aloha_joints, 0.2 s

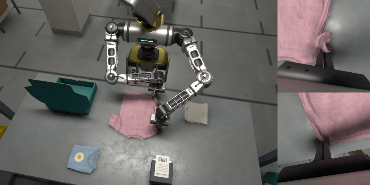R joints 61 -3 -95 99 61 -93 103, 261 94 27, 0 -2 -100, -1 -100 2, 2. L joints 81 28 -103 79 88 -69 -129, 501 129 38, 0 -6 -100, 0 100 -6, 5. Torso joints 429. Base. Camera 1004 83 1207, -53 -8 -84, -15 99 0
[1.421, 0.488, -1.798, 1.371, 1.536, -1.209, -2.249, 0.04, 1.060, -0.052, -1.651, 1.726, 1.067, -1.624, 1.796, 0.02, 0.429, 0.000, 0.000, 0.000]

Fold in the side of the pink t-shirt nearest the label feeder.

[1.448, 0.459, -1.796, 1.380, 1.532, -1.251, -2.209, 0.06, 1.063, -0.011, -1.631, 1.784, 1.065, -1.611, 1.802, 0.02, 0.429, 0.000, 0.000, 0.000]
